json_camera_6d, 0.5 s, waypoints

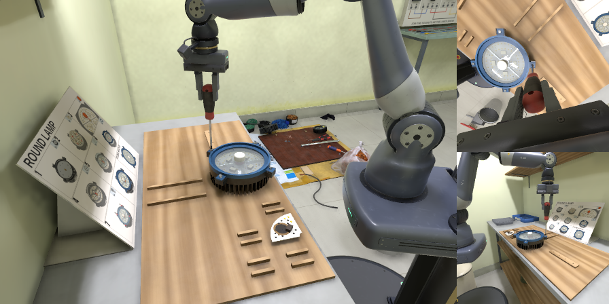R -56 -157 827, 2 85 52, -97 -11 22, 31. Camera 545, -2 -85 -52
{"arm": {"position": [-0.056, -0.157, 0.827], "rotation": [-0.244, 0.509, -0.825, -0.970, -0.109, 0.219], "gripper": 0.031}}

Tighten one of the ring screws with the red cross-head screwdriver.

{"arm": {"position": [-0.053, -0.155, 0.826], "rotation": [-0.983, 0.112, -0.143, -0.181, -0.509, 0.842], "gripper": 0.022}}
